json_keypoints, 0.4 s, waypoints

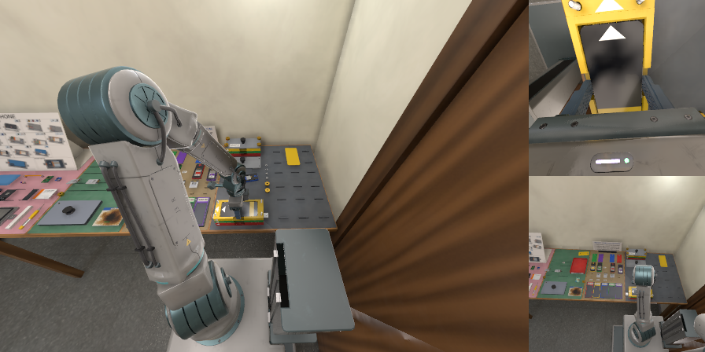R 19 -335 66, 1 0 -100, 0 -100 0, 72. Base. Head -91 47. Camera -78 71 703, -1 -68 -74, -100 2 0
{"arm": {"points": [18.5, -334.0, 185.9, 19.2, -288.8, 65.7, 19.2, -380.3, 66.1]}, "base": [0.0, 0.0, 0.000], "head": [-1.591, 0.827]}

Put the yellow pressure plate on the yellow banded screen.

{"arm": {"points": [17.4, -334.6, 188.7, 18.9, -281.8, 68.5, 18.4, -388.4, 69.0]}, "head": [-1.590, 0.827]}
